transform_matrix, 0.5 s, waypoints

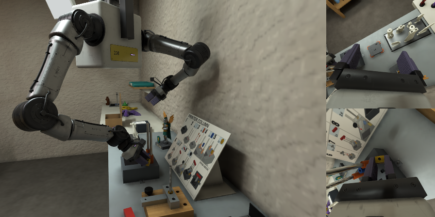R 244 -83 107, 53 46 -72, 16 -88 -45, 21. L 57 277 322, -65 -40 -64, -20 91 -37, 94. Camera 725 -807 505, -46 87 -18, 88 47 0
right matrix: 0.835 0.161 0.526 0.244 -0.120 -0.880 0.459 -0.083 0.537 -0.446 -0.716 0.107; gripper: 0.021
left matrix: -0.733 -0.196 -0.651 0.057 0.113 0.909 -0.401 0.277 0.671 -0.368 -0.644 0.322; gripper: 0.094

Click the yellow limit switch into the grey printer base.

right matrix: 0.514 0.650 0.560 0.212 0.393 -0.758 0.520 -0.076 0.763 -0.047 -0.645 0.108; gripper: 0.001
left matrix: -0.733 -0.196 -0.651 0.057 0.113 0.909 -0.401 0.278 0.670 -0.368 -0.644 0.322
